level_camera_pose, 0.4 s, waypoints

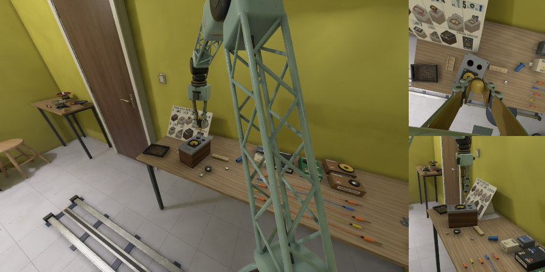R -29 413 823, 0 100 0, 93 0 -36, 30. Base. Head -24 32. Camera 722, 0 54 84, 100 0 0
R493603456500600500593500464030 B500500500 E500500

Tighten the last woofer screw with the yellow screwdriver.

R493604455500600500552500415022
